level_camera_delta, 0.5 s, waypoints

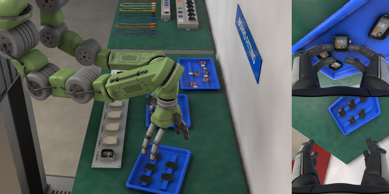R 60 831 987, 0 100 0, 74 0 68, 126, tips 18 -74 147, 18 74 147, -18 74 147, -18 -74 147. L 75 1071 1477, 12 99 -7, 56 -1 83, 33, tips 18 25 131, 18 -23 130, -18 -18 129, -18 18 129. Base. Camera 1883, 0 55 83, 100 0 0

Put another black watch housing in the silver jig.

R500500500m500500500 L500475500500500500485t500492497i500510496m500506498r500495499 B500500500
